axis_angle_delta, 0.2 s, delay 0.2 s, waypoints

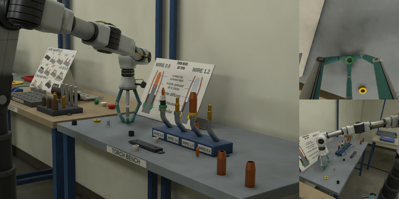R 682 40 12, 0 0 -100, -97 26 0, 29, tips 0 -19 200, 18 11 200, -19 11 200. Base. Camera -818 -1569 482, 70 69 -17, 70 -71 1

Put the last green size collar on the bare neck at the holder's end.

position: 0.0 0.0 -0.1; rotation: 0.23 0.97 -0.02 0.1; gripper: 1.2; thumb: 0.0 1.0 -0.4; index: -1.3 -0.8 -0.5; middle: 1.2 -0.7 -0.5
base: 0.0 0.0 0.0
